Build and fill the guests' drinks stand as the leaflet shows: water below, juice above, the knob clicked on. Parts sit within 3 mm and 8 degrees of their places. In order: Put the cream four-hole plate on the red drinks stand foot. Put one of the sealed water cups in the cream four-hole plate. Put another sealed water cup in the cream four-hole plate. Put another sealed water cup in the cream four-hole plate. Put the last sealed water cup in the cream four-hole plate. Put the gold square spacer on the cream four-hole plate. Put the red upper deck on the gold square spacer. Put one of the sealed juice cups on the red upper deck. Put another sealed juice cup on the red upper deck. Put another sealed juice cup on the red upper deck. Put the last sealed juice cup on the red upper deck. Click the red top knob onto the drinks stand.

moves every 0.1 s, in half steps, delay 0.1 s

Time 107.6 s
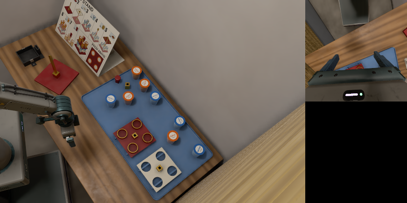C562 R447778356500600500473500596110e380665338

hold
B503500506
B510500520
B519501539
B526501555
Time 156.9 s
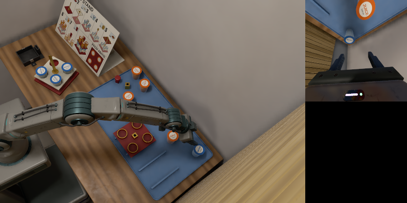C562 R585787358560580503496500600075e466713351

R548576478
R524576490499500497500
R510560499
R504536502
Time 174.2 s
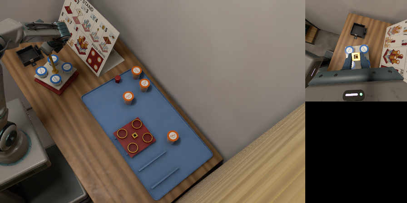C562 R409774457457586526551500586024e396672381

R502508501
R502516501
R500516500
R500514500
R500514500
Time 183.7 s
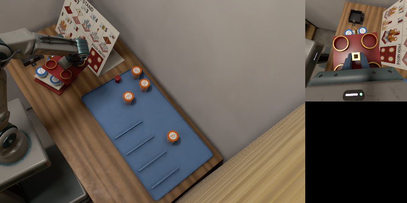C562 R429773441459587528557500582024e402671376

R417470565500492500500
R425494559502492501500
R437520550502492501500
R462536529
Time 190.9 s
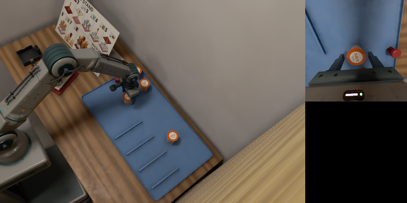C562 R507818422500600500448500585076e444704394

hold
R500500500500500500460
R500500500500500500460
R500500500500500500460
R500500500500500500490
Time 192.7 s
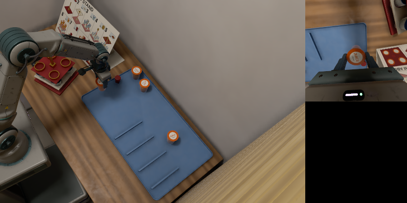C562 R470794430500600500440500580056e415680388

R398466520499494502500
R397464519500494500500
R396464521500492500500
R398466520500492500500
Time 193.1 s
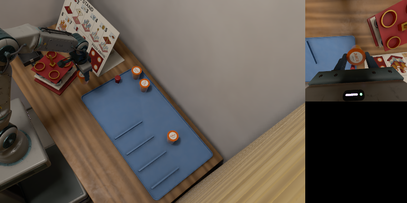C562 R449787434500600500437500577056e403673383

R398466520499492502500
R398466520499492502500
R404470519500494500500
R414480517500494500500
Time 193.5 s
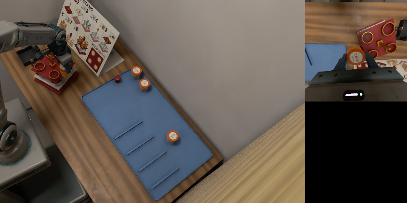C562 R427780439500600500432500573056e393669376

R441502512
R469520506
R490520501
hold
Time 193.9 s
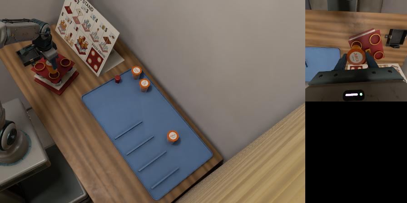C562 R414780441500600499430501572056e390669375

hold
hold
hold
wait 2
R500514500
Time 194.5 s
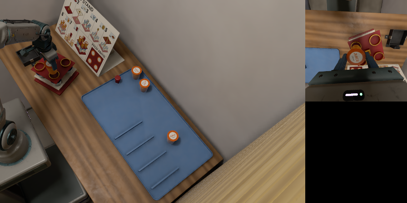C562 R414781441500600500430500572056e390669375

R500530500
R501540498
R501538498
R499530497
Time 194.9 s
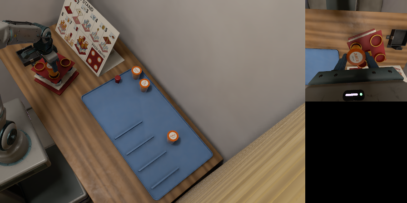C562 R414786442500600499430500572056e391670379

R500520500
R500510500
hold
hold
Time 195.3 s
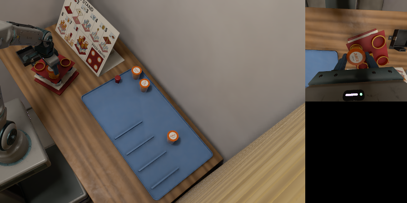C562 R414791441500600500430500572056e391671382

hold
hold
R500500500500500500519
hold
hold
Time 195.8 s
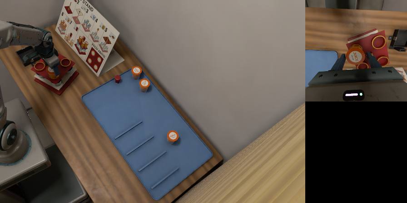C562 R414791441500600500430500572075e391671382

hold
R500488500
R500468500
R514452499502498501500
R539444499503496499500
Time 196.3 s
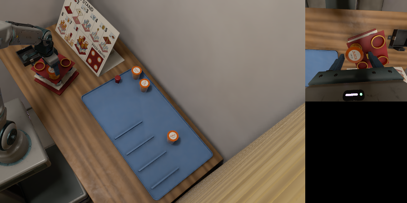C562 R414788441500600499430500572075e391671380

R566460499501494498500
R589492500502494496500
R602520500504492497500
R606528501504492497500e534518534
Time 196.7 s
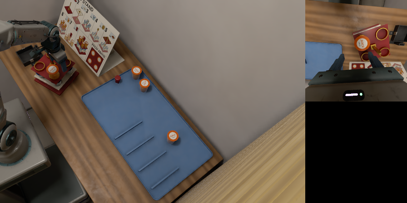C562 R426781441501600501427500569075e394670377

R605528500505492496500
R605528504505492496500
R604528509505492496500
R604530513505492496500
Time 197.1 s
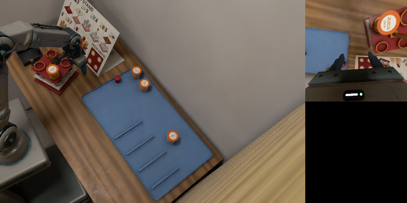C562 R448787441503600504423499564075e402674384

R601530518505492496500
R602528525504492497500
R602528530504492497500
R599528531505492496500
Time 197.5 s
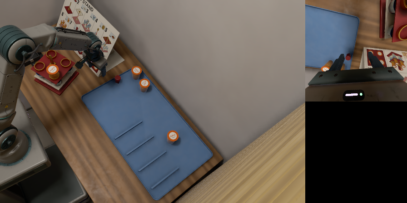C562 R470793445505600507420500559075e415682392

R597528534505492496500
R597528539506492497500
R597530543506492497500
R597528543505492496500
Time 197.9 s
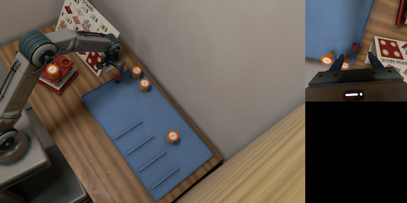C562 R491799452506599510416500554075e429694398

R590526544505492496500
R582524542506494497500
R568520534505494498500
R550514525
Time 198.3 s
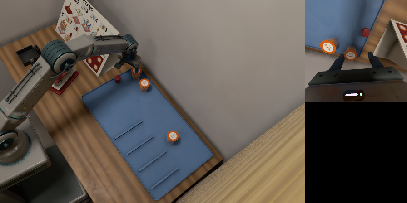C562 R510805460507599514413500550075e442710402

R530508516501498498500
hold
R504500502501500498500
hold
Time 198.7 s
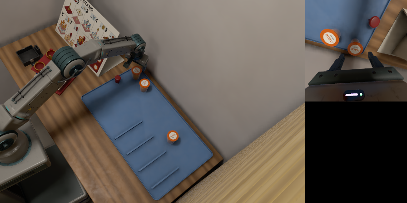C562 R517807464508599515412500548075e447719404

hold
hold
hold
R499514497
R500530496
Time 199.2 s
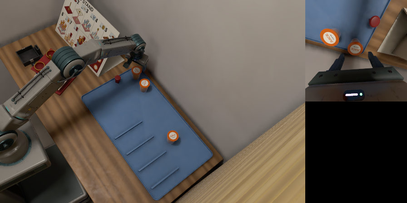C562 R517807464508599515412500548075e447719404

R502542496
R501542498
R500536500
R500526500
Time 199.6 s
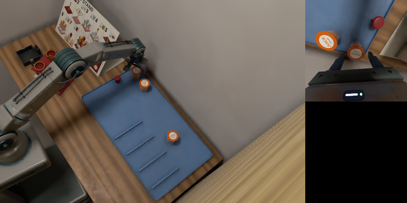C562 R517814463508599515412500548075e448722405

hold
hold
R500500500
hold
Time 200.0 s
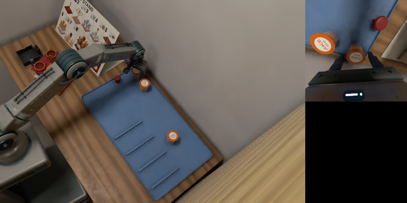C562 R517818463508599515412500548075e449724405

R500500500500500500460
R500498500500500500460
R500498500500500500460
R500500500500500500490
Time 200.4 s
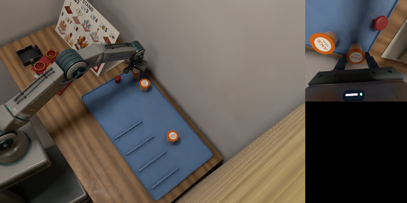C562 R517818463508599515412500548056e449724405

R500496500500500500490
R500476500500500500490
R500450500
R498422499
R495402497
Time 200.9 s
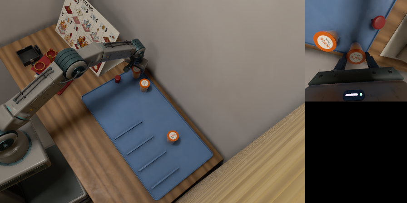C562 R518813463508599515412500548056e448722404

R478394495
R455402491
R424424489500500500500e436412484
R403448486
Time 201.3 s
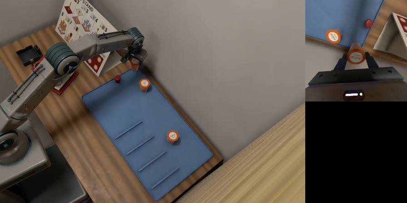C562 R513793463508598515412500548056e442709401

R390470484
R387482482
R386488484499502502500
R384486488
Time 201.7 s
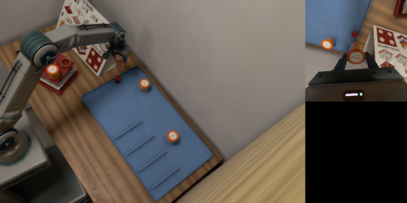C562 R491785460509598516412500548056e427691396

R386486493
R386486497
R386488505
R386488509500502500500
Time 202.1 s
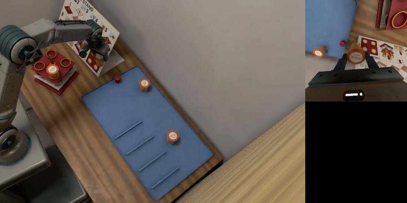C562 R467782458508598515413500549056e412681391

R386488514
R388486519
R389486524
R389488529
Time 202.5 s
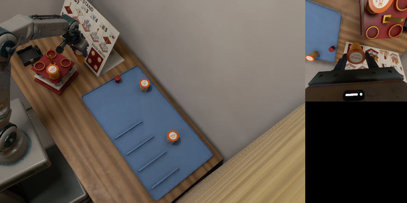C562 R443780461509598515413500550056e400675388

R390488532
R392488532
R398490529500502500500
R409498526
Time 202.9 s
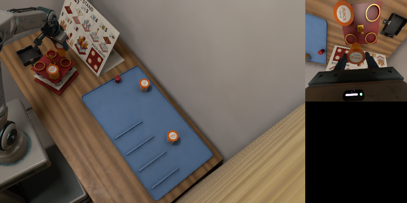C562 R420777468509598515413500550056e392674387

R438512519
R467524510
R491520504
R498508499
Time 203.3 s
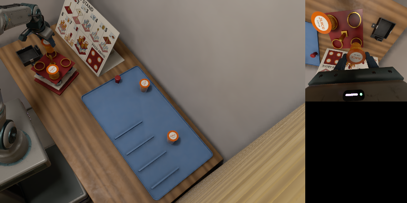C562 R406780473509598515414500551056e387675390

hold
R501500498
hold
hold
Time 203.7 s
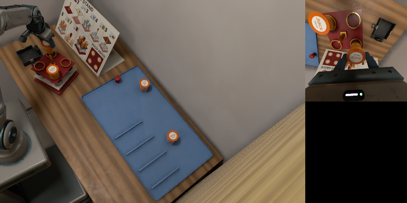C562 R406781473509598515414500551056e387675391

hold
R500514500
R502530501
R502540501
R502538501
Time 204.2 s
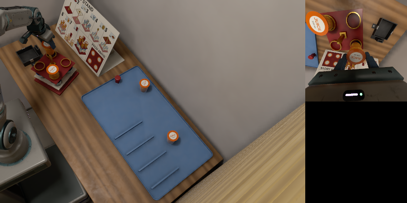C562 R406784473509598515414500551056e387676392

R500532500
R500522500
hold
R501504498
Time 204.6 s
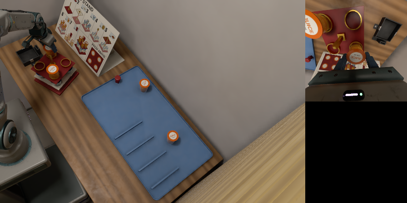C562 R406791473509598515414500551056e387678396

R500500500
hold
hold
hold
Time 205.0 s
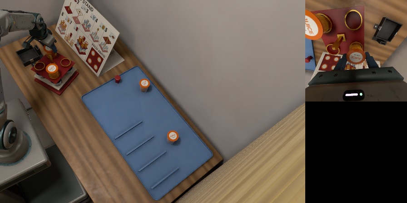C562 R406791473509598515414500551056e387679396

R501500498500500500519
hold
hold
hold
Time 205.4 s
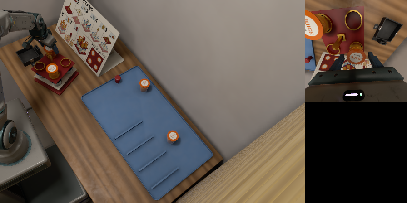C562 R407791473509598515414500551075e387679396

R500486500
R500464500
R516448495499502502500e498484474
R542442489499504502500
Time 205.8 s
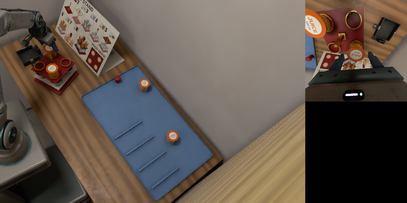C562 R407787473509598515414500551075e387678395

R573458483497508501500
R596490477496512503500
R608514476496514503500
R611522476496512503500
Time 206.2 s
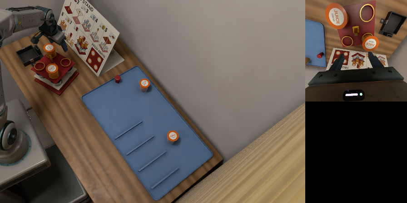C562 R423781469508599513417500556075e391676391

R609522475496512503500
R610522473496512503500
R611522476496512503500
R612522474496514503500
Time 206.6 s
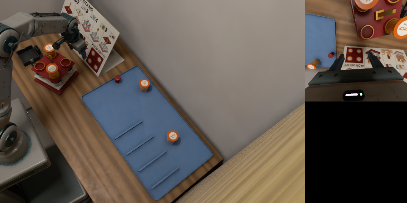C562 R446786463507599509423500563075e401679394

R610522473496514503500
R609520475496512503500
R609520475496512503500
R612522474496514503500
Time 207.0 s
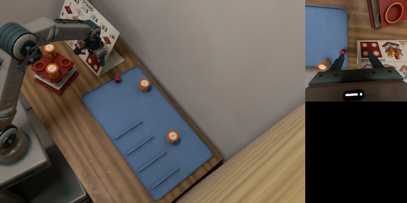C562 R469790457505600506429500570075e413685397

R612522474499514502500
R609522475499512502500
R609522475496512503500
R609522475496512503500
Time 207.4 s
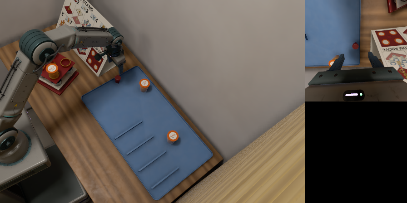C562 R492795452504600504436500577075e427694400

R609522475498512504500
R609520475498514504500
R606522476498514504500
R598526478499512502500
